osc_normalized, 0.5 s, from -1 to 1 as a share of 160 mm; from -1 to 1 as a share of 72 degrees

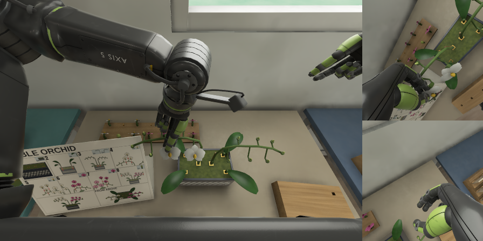R 431 -367 435, -2 55 -83, 44 -74 -50, 25, tips 15 27 124, 23 67 125, 6 67 125, -10 40 66, -21 39 60. L 266 30 330, -56 32 -77, -80 4 60, 0, tips 15 -40 125, 23 -54 125, 6 -53 125, -10 -41 61, -21 -40 55. Base. Head 0 54. Camera 95 -3 683, 58 0 -81, 0 -100 0

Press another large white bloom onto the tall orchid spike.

[0.000, 0.000, 0.000, 0.000, 0.000, 0.000, 0.49, 0.000, 0.000, 0.000, 0.000, 0.000, 0.000, 0.000, 0.000, 0.000, 0.000, 0.000, 0.000, 0.000, 0.000, 0.000, 0.000, 0.001, -0.084, 0.000, 0.000, 0.000, 1.00, 0.006, -0.039, -0.026, -0.003, 0.028, -0.012, 0.000, 0.021, -0.017, -0.006, -0.007, -0.024, -0.001, -0.007, -0.012, 0.000, 0.000, 0.000, 0.000, 0.000]
